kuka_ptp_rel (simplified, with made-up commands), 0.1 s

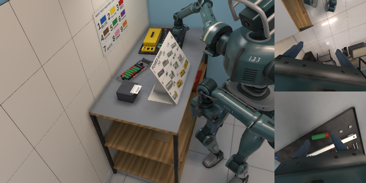R joints 71 129 -128 59 135 -55 -23, -142 -737 54, 0 -1 -100, 92 39 -1, 73. L joints 87 26 -75 106 91 -104 79, 411 67 223, 0 0 -100, 0 100 0, 110. Torso joints 414. Base. Camera 925 502 1044, -33 -66 -68, -83 55 -13

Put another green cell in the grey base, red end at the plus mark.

R: PTP_REL {A1 1.52, A2 -0.07, A3 -0.80, A4 -0.30, A5 -0.96, A6 0.30, A7 0.28}
L: PTP_REL {A1 -0.01, A2 0.02, A3 0.00, A4 -0.03, A5 -0.01, A6 0.01, A7 -0.05}
